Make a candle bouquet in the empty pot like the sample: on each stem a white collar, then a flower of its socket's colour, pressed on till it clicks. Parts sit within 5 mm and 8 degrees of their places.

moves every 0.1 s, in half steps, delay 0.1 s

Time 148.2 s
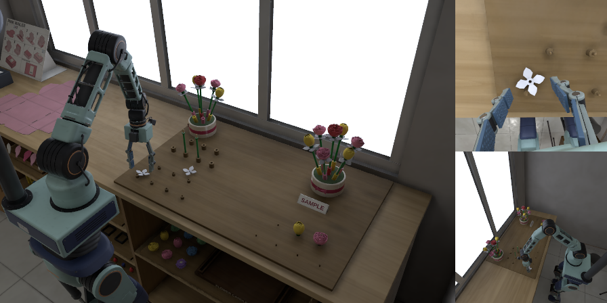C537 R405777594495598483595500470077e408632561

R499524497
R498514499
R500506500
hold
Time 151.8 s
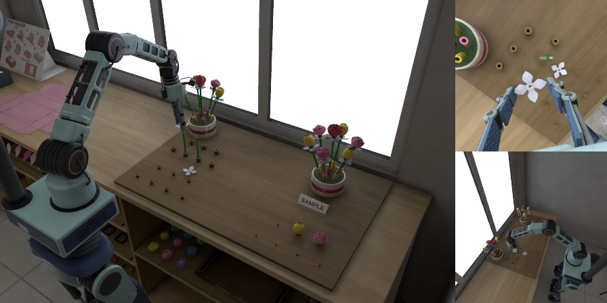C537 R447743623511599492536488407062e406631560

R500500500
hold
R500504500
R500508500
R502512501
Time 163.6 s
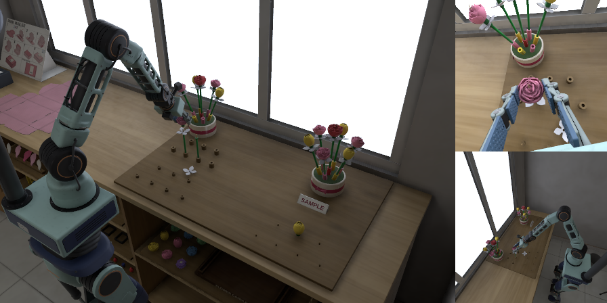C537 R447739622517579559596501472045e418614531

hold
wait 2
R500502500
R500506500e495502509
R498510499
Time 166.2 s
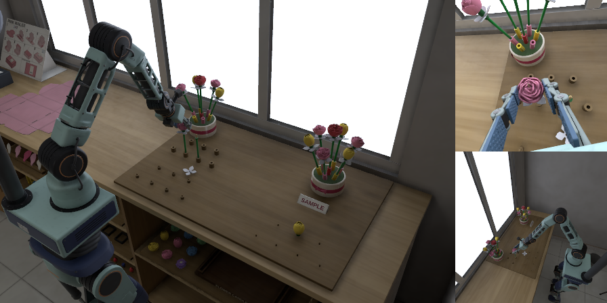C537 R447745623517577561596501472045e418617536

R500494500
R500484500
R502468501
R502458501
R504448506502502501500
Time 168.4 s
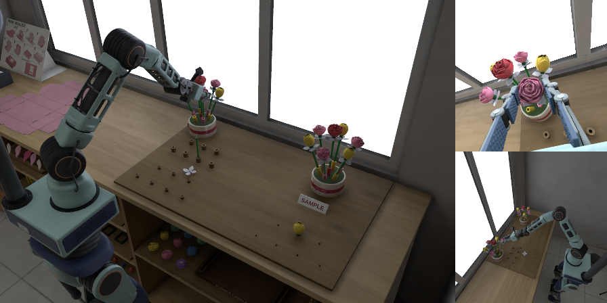C537 R468721647526556579587521456045e428622532

R496506499
R496508500
R497510503
R499512504
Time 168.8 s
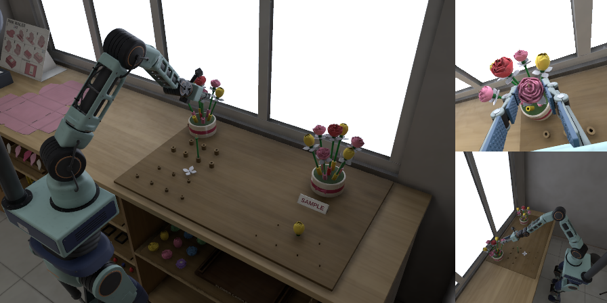C537 R468723647526556579587521456045e428622533

R499510504
R499510502
R499510502
R500510504
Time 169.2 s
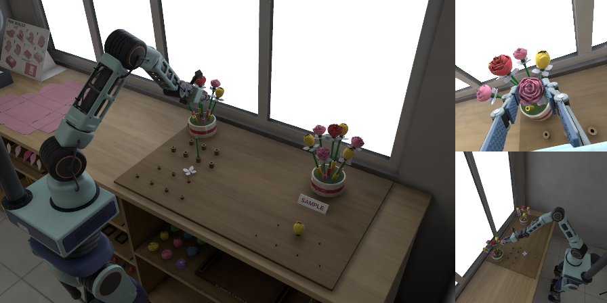C537 R468725648526556579587521456045e428623535

R500510504
R499510504
R499510504
R499510502
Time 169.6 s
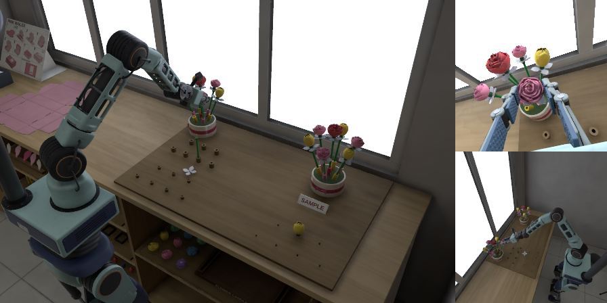C537 R467727648526556579587521456045e429625536

R499510502
R499510504
R499510504
R499508504
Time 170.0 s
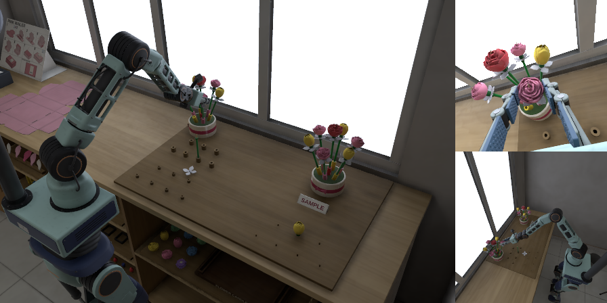C537 R467730649526556579587521456045e429626538

R499508502
hold
R500502500
hold
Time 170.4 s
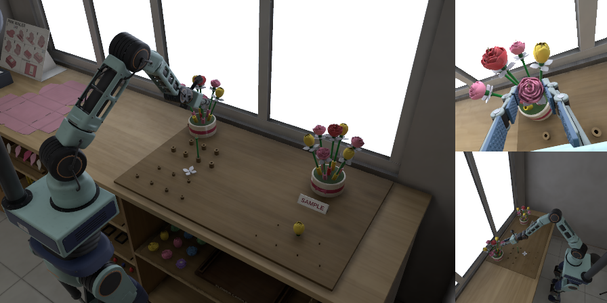C537 R467731650526556579587521456045e429627539

hold
R500500500500500500517
hold
hold
hold
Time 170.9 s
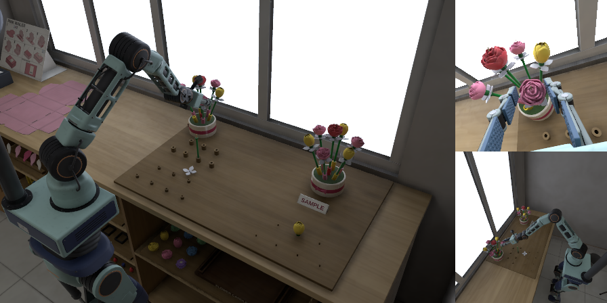C537 R467731650526556579587521456062e429627539

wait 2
R499498497
R497492490
R493482478
R491474469
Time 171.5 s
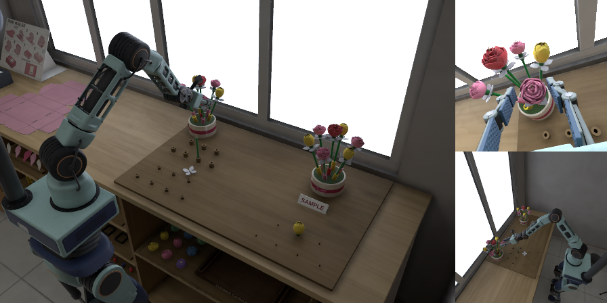C537 R467730648526556579587521456062e428625537

R490474458497502503500
R489484449493504506500
R492500443486510510496
R491520439478514513500
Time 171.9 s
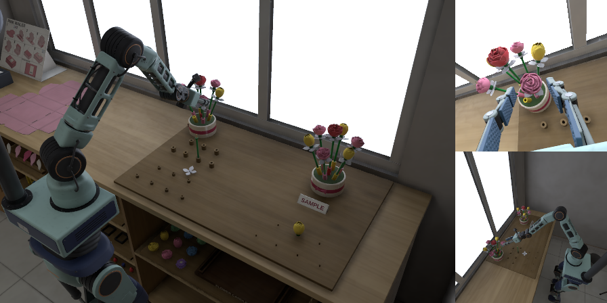C537 R465726636527561575585522452060e424618530

R488534436475516516500
R486542435472518517500
R487546439472518517500
R482552442471520519500
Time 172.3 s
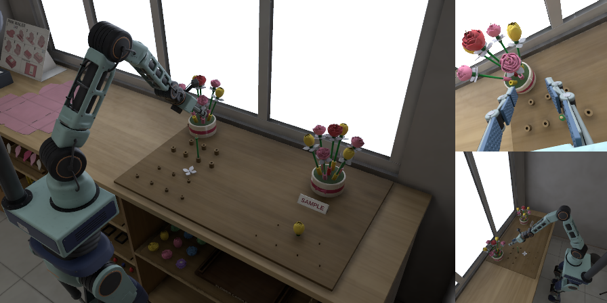C537 R462733624527576559576521439058e417614531

R483552442471520519500
R483554444471518519500
R482556446472518517500
R483556449472518517500
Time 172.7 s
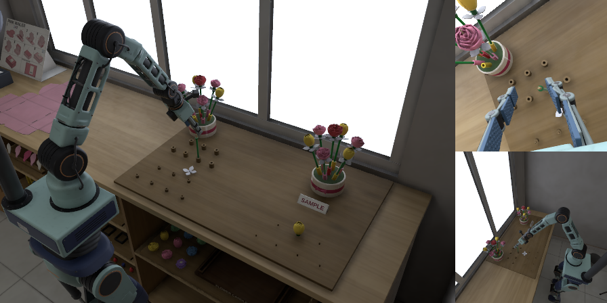C537 R459745611522590538563516424058e413615537

R480558452472518517500
R480560452470518516500
R484560458473516515500
R486562465478516513500
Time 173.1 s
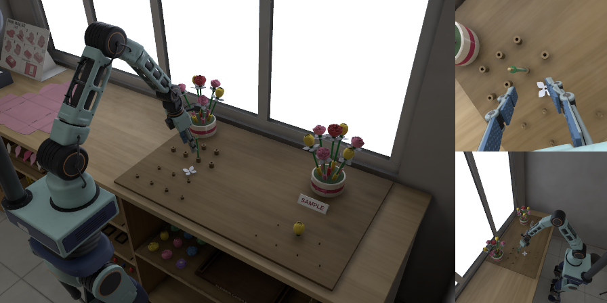C537 R454757600514598515551506414058e414621546

R491556473483512511500
R494540487
R498524495497502501500
hold
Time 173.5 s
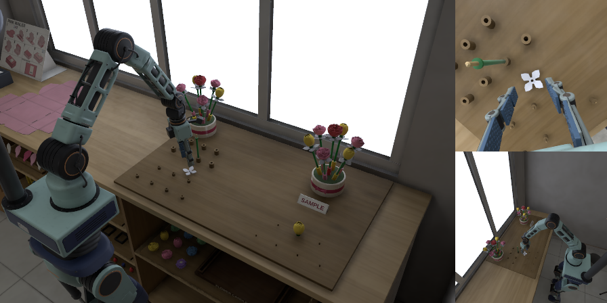C537 R453768595509600504544500410058e416627551

R500502500
hold
hold
R502508501
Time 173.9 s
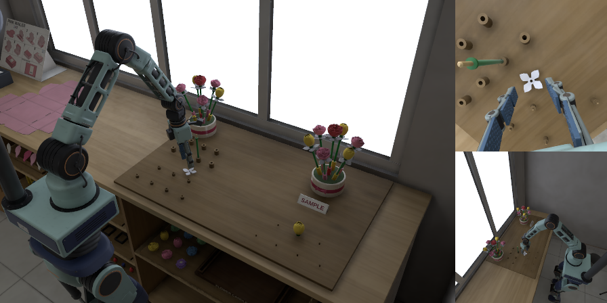C537 R453769595509600504544500410058e416627551

R502516501
R502528501
R504538501
R504540501
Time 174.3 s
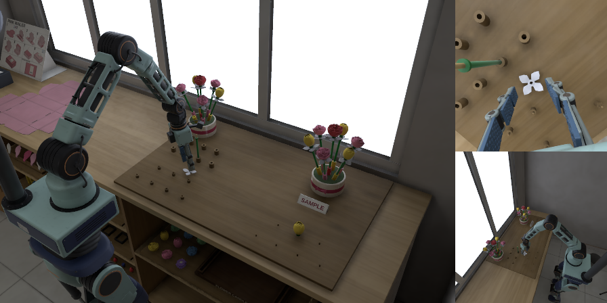C537 R453774595509600504544500410058e418631554

R502534501
R502522501500500500500
R500514500
R500508500
